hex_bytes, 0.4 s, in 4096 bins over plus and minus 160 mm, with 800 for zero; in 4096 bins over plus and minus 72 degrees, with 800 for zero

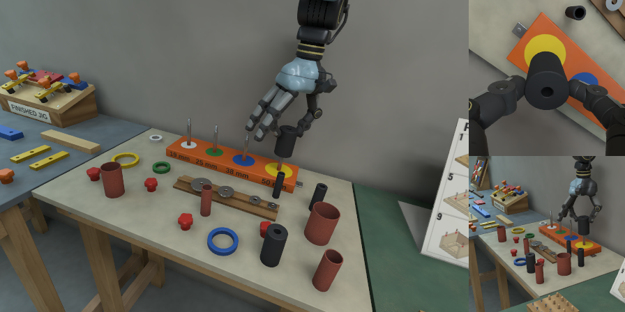R 171 224 571, -2 100 -1, -95 -2 -31, 43, tips 0 -34 176, 30 98 175, 0 32 178, -30 98 175. Camera 384, 6 49 87, 99 -12 0

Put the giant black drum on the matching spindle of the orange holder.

8007ECA1F800800800D20800800800800800800800800800800800800
